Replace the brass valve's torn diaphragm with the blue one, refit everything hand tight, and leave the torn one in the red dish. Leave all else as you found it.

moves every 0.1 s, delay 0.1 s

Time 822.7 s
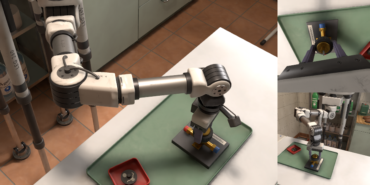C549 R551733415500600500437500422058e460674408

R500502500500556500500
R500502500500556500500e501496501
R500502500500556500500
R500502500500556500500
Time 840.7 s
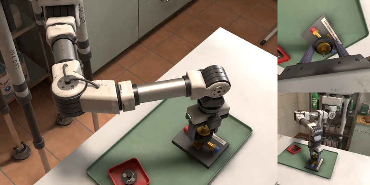C549 R551734415501600500587500550067e460682407

R500500500500476501460
R500500500500487501460
R500500500500494500460
hold
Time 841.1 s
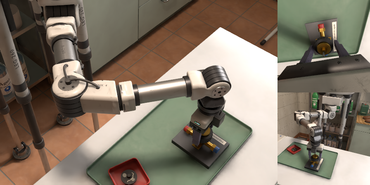C549 R551735415500600500559500581067e461682407

R500500500500500500460
R500500500500500500490
R500500500500500500490
R500500500500501500490
hold
R500500500500500500500
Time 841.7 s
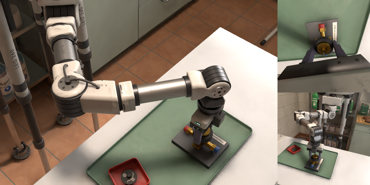C549 R551735415500600500558500582058e461682407

hold
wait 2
R500500500500522500500
R500500500500544500500
R500500500500552500500
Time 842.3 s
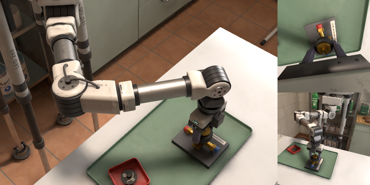C549 R551735415500600500574500567058e461682407

R500500500500553500500
R500500500500553500500
R500500500500553500500
R500500500500553500500
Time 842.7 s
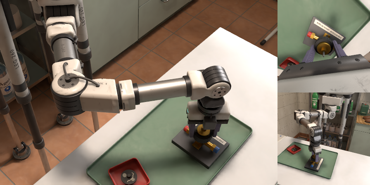C549 R551735415500600500600500495058e461681407

R500500500500553500500
R500500500499553500500e499501500
R500500500499553500500
R500500500499553500500
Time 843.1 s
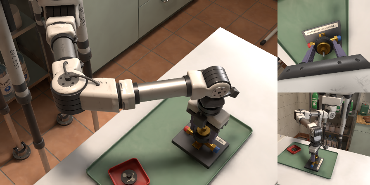C549 R551735415500600500566500425058e461680407

R500500500499553500500
R500500500499553500500
R500500500499553500500
R500500500499553500500
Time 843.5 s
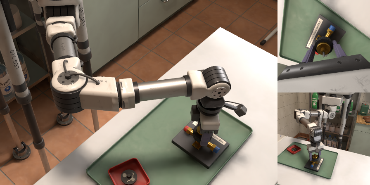C549 R551735415500600501493501400058e461679407

R500500500499552500500
R500500500499545500500
R500500500499536500500
R500500500499527500500
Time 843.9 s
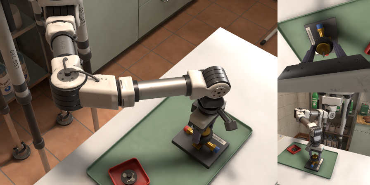C549 R551735415500600501430500429058e460677407

R500500500499519500500
R500500500500514500500
R500500500500511501500
R500500500500509501500
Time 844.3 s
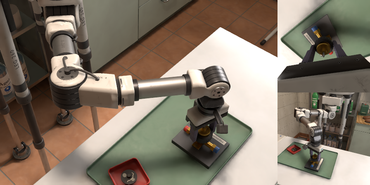C549 R551735415500600500413500451058e460675408

R500500500500509501500
R500500500500509501500
R500500500500509500500
R500500500500509500500
